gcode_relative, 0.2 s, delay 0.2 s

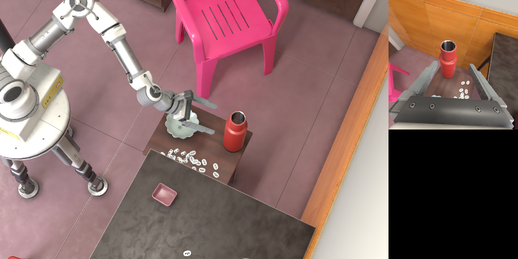R 640 232 271, 76 28 -59, 34 -94 0, 80. Camera 894 -408 1943, -16 32 -93, 90 45 0

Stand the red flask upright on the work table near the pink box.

G91 G1 X4.6 Y3.6 Z-1.4 A0.0 B0.0 C0.2 S79.8
